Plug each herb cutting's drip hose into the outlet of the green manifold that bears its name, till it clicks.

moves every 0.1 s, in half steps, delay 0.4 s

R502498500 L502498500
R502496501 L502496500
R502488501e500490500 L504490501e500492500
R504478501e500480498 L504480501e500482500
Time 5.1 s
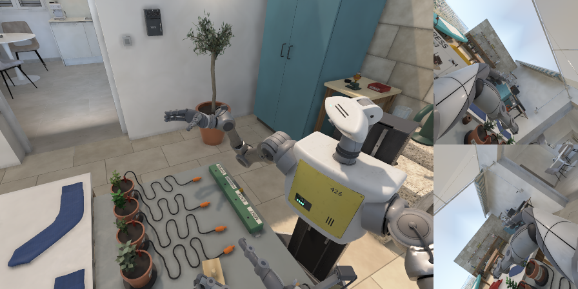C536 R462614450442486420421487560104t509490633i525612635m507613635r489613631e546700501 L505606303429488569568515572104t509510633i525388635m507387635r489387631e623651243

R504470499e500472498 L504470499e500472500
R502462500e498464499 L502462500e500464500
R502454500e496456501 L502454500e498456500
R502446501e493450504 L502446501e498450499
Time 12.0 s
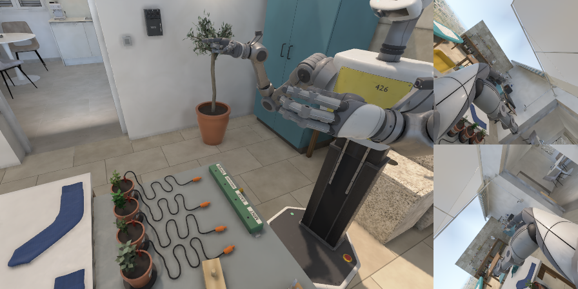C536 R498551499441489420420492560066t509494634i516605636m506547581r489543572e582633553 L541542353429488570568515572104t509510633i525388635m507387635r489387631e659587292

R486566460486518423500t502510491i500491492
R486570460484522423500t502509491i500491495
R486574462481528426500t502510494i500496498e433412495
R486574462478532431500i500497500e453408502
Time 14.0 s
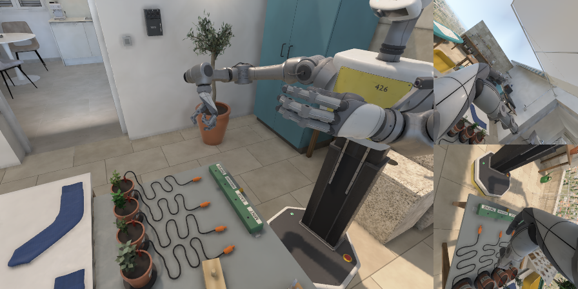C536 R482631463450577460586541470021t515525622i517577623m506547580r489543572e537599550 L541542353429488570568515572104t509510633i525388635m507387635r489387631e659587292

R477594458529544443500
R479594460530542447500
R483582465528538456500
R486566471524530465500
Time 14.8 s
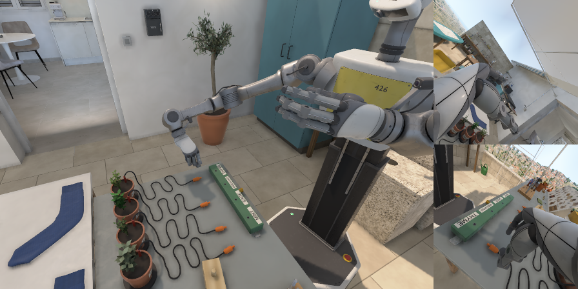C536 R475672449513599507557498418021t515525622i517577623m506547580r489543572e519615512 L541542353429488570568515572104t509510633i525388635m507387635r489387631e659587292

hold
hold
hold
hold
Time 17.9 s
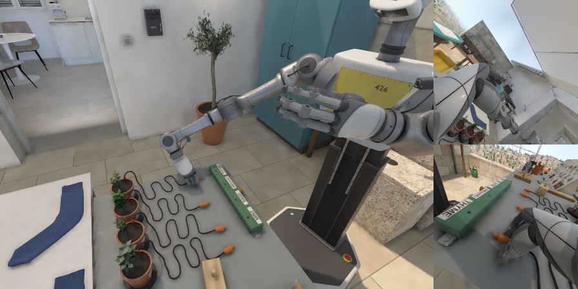C536 R476695447527595514546500411009t517533622i518569624m506547580r489543572e519622496 L541542353429488570568515572104t509510633i525388635m507387635r489387631e659587292

R504482501497498503500t503528486i505474483m500500496r500500497
R506462500493498506500t502522490i503479488r500500497e507500527
R510444498487498514500t501516494i501485493m500500497r500500497e515502552
R515434494481494523500t501513495i501487494m500500497r500500497e524502570 L504498501
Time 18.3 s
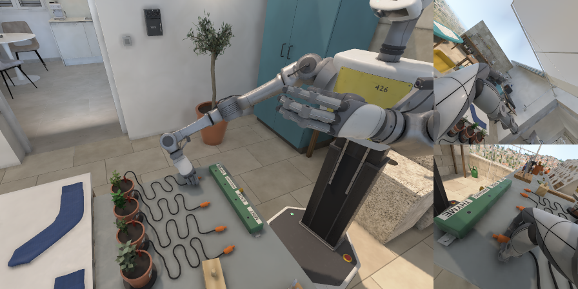C536 R476695447527595514546500411003t517537622i519565623m506547579r489543570e519622496 L541542353429488570568515572104t509510633i525388635m507387635r489387631e659587292

R523430492475492531500t501517494i502484492m500500497r500500497
R530432488470492535500t502520492i504481490m500500497r500501497
R537442484466492538500t503524490i505478488m500500497r500501497
R543456481466490538500t503527488i505476485m500500497r500501497
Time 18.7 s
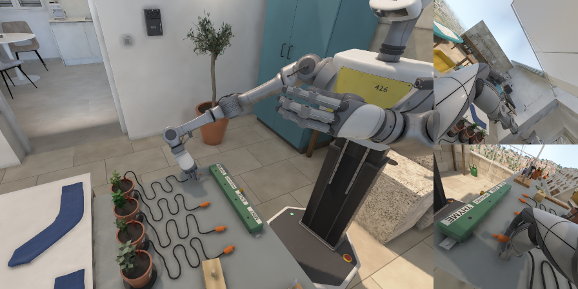C536 R477687446520598508548498412003t518537621i519565623m507547575r489543566e521622504 L541542353429488570568515572104t509510633i525388635m507387635r489387631e659587292

R548466477466490538500t503529486i506473483m500501497r500501498
R551474472466490538500t503530484i506472481r500501499
R555480471466490538500t503530485m500501498r500502499e574546532
R557484473466490538500t503530485m500501499
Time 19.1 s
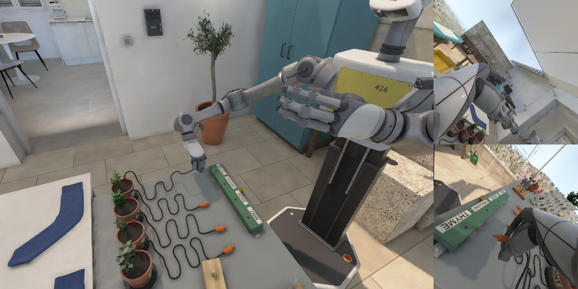C536 R482674443493599488555493417002t518537621i519565623m507547571r489544562e529622523 L541542353429488570568515572104t509510633i525388635m507387635r489387631e659587292

R556488477466490538500t503530486
R555494482466490538500t503530485
R553504488467490540500t503530485
R550510495467490540500t503530485
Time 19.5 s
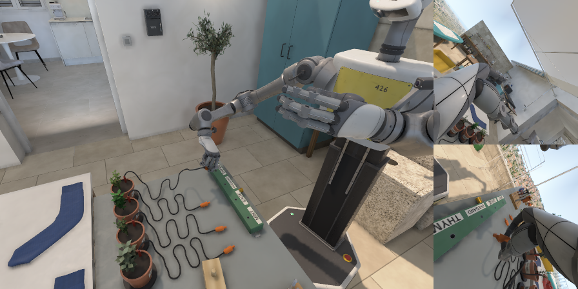C536 R490669437471590466562491422002t518538621i519565622m507548568r489546561e543629533 L541542353429488570568515572104t509510633i525388635m507387635r489387631e659587292

R546518501467492540500t503530485
R542524504468492537500t503525488i505475485r500500499
R534528506474492534500t502520492i504480489m500500499
R526528504478492528500t501515495i503485493m500501499r500501499
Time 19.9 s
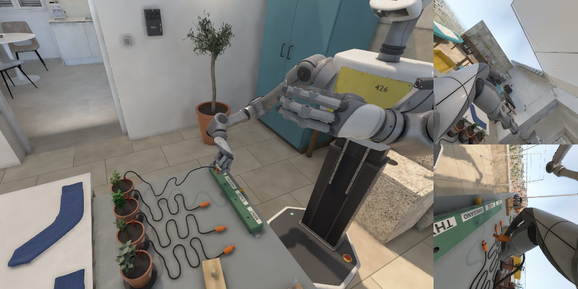C536 R502667432450564442571492430003t518538621i519565622m507549567r489547560e563639537 L541542353429488570568515572104t509510633i525388635m507387635r489387631e659587292

R515530500483494521500t501513496i503487494
R506528500488498516500t501513495
R502518500t501514495m500499501r500499501
Rt501514495
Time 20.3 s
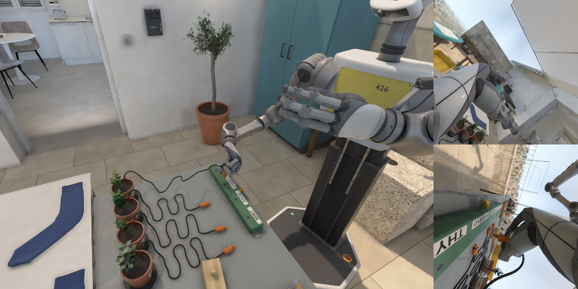C536 R510671432441536427577496436003t518538621i519565622m507549567r489547559e585650533 L541542353429488570568515572104t509510633i525388635m507387635r489387631e659587292

Rt501514495
R502498501t501514495
Rt502514495i501487494
Rt502514495
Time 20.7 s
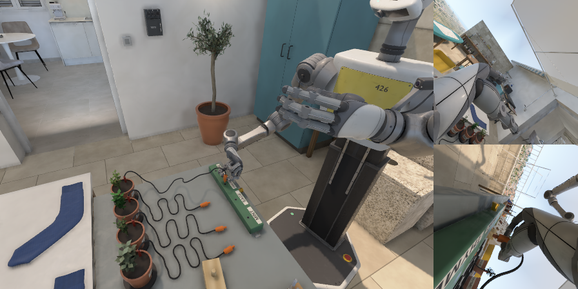C536 R511675432440525424578498438004t517537622i520565623m507549567r489547560e593654528 L541542353429488570568515572104t509510633i525388635m507387635r489387631e659587292

hold
hold
hold
R500508502501498498500
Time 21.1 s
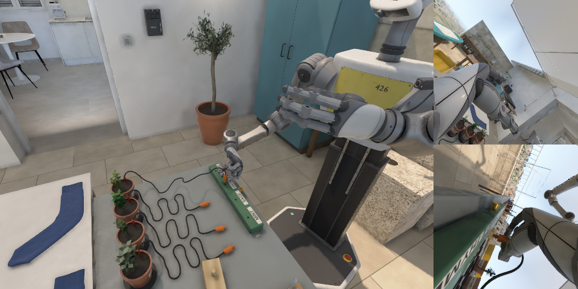C536 R511675432440525424578498438004t517537622i520565623m507548567r489547560e593654528 L541542353429488570568515572104t509510633i525388635m507387635r489387631e659587292

R500516502502498493500e492502492
R500516500
R502514500
R502512501
R502510501
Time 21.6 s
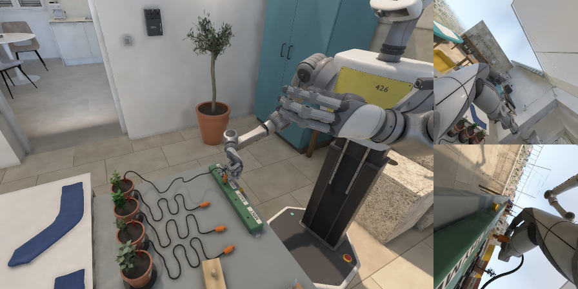C536 R511676432440525424578498438004t517537622i519565623m507548567r489547560e592654528 L541542353429488570568515572104t509510633i525388635m507387635r489387631e659587292

Rt502517493i502484492
Rt503521491i503481490
Rt503524489i505478487
Rt503527487i505475485
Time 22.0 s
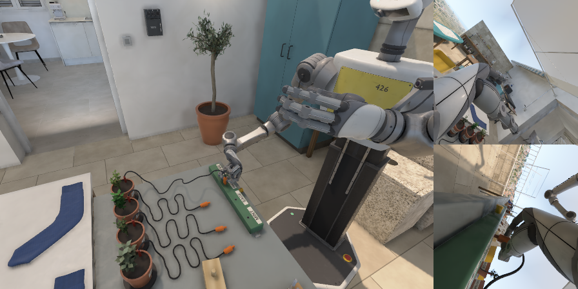C536 R511679432441527424579496438004t517537622i519565623m507548567r489547560e592655526 L541542353429488570568515572104t509510633i525388635m507387635r489387631e659587292

Rt504529485i505473482
Rt504531485i506472482
R500510502t504530485
R500516502t504530485
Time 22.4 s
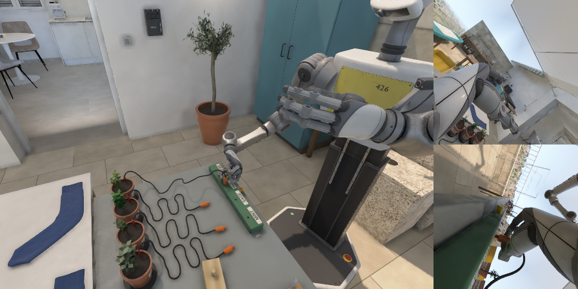C536 R511680432441527424579496438003t518537622i519565623m507548567r489547560e592655526 L541542353429488570568515572104t509510633i525388635m507387635r489387631e659587292

R500516502500506500500t504530485
R502514501502516500500t504530485
R504514501502522500500t504530485
R504516501500524500500t503530485i506472481
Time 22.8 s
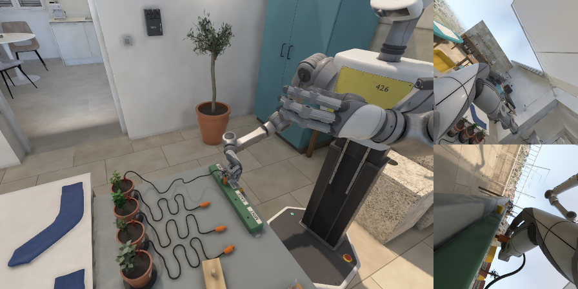C536 R511680432441527424579496438003t518538621i519565623m507548567r489547560e592655526 L541542353429488570568515572104t509510633i525388635m507387635r489387631e659587292

R502518501500524500500t503530485
R502518501500526500500t503530485
R502520501500526500500t503530486
R502520501502524500500t503530486
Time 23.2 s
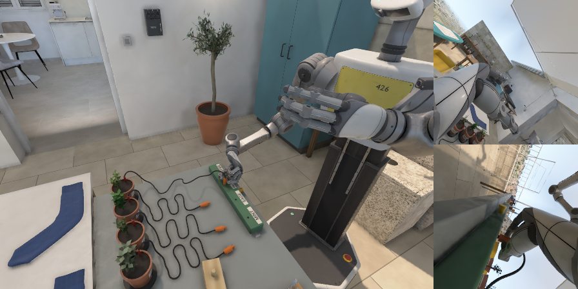C536 R511681432435528430573496431003t518538621i519565622m507548567r489547560e597656525 L542542353429488570568515572104t509510633i525388635m507387635r489387631e659587292

R502514501500518500500t503530485
Rt503530485i506472482
Rt504531485
R501514506t504531485
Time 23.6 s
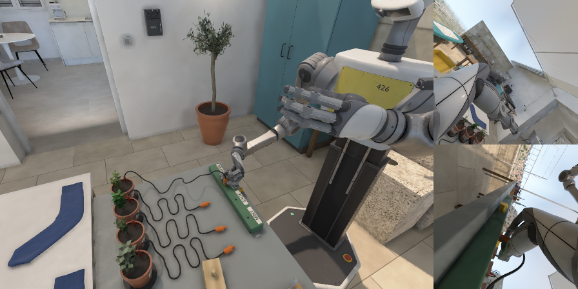C536 R510682432423527442559496420003t518538621i519565622m507548567r489547560e606657521 L542542353429488570568515572104t509510633i525388635m507387635r489387631e659587292

Rt503531485
R501512504t503531484
R501502504t503531484
R501496504t503531484
R501494504t503530485
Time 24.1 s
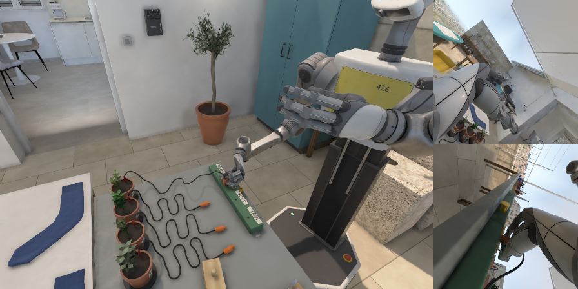C536 R510682432419527448553496415003t518538621i519564622m507548567r489547560e610658519 L542542353429488570568515572104t509510633i525388635m507387635r489387631e659587292

Rt503530485
Rt503530485
Rt504530484
Rt502522491i504479489
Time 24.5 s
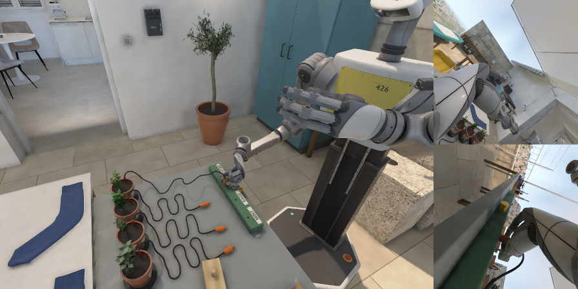C536 R510682432419528448553496415003t518538621i519564622m507548567r489547560e610658520 L541542353429488570568515572104t509510633i525388635m507387635r489387631e659587292

R501498504t500507498i501493498
Rt500499500i500499500
Ri500500499
R501496504502500500500t500500499i500500499
R506484507503500495500t500500499i500500499
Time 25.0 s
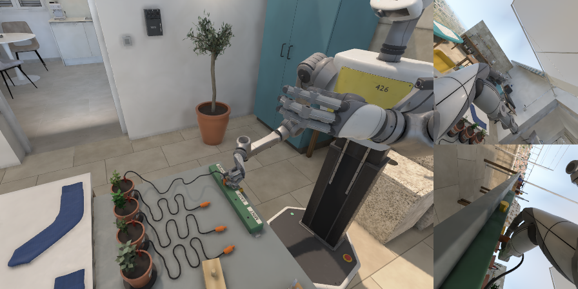C536 R510682432419528448553496415003t518537621i519564622m507548567r489547560e610658520 L541542353429488570568515572104t509510633i525388635m507387635r489387631e659587292

R510470508506500490500t500497499i500502499e486486535
R508456506511500481500t498492500i499506500m500499504r500499504e455476559
R502446500515500471500t499492501i499508501m500498507r500497507
R496438493519500462500i499505501m500499509r500497507
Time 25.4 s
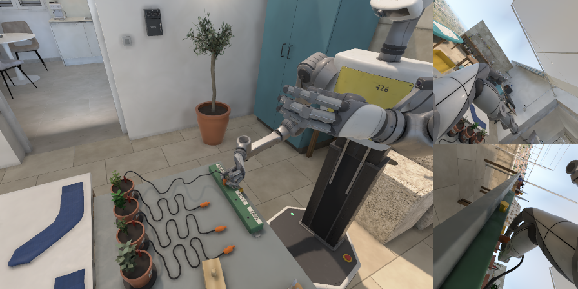C536 R510682433419528448553497415006t517536622i519567623m507548567r489547560e610657520 L541542353429488570568515572104t509510633i525388635m507387635r489387631e659587292

R489436488522500457500m500500507r500499506
R479442483525500454500m500501505r500500504
R471454475525500454500t500499500r500500503
R462468466525500454500m500500502
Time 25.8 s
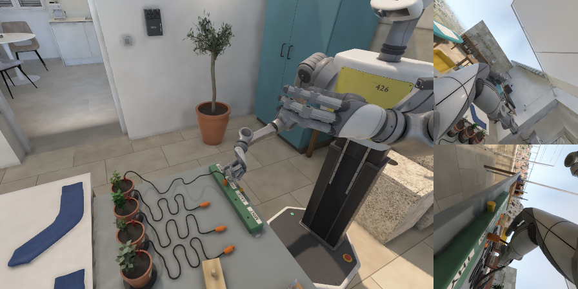C536 R512674433424543452552496415015t516529621i518573623m507547571r489545564e601652532 L542542353429488570568515572104t509510633i525388635m507387635r489387631e659587292

R457480462525502454500
R451488455525502454500
R448494451525500454500
R446498450525500454500
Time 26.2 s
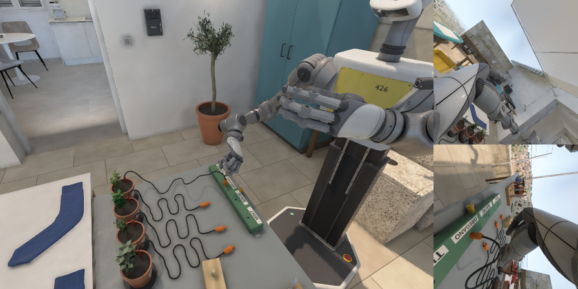C536 R508664430442572462550496414018t516527622i517575623m507547579r489543570e571644536 L541542353429488570568515572104t509510633i525388635m507387635r489387631e659587292

R448504451526502456500
R451514453526502456500
R454528458524502457500
R459548463524502457500
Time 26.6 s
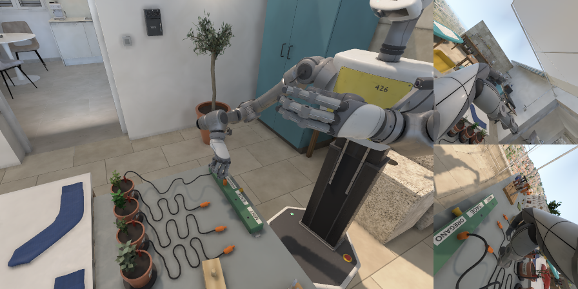C536 R499663421469593479548496412018t516526622i517575623m507547580r489543571e543638520 L541542353429488570568515572104t509510633i525388635m507387635r489387631e659587292

R465566468524502459500
R475570475522500465500
R483566482518500473500
R489554490511502481500
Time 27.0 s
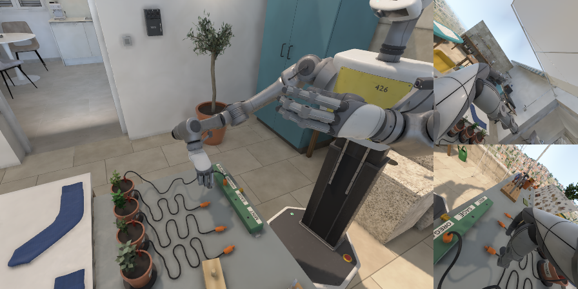C536 R489666412502600498546497411018t516526622i517575623m507547580r489543571e526631498 L541542353429488570568515572104t509510633i525388635m507387635r489387631e659587292

R495536495507502488500
R500518498505500497500
hold
hold
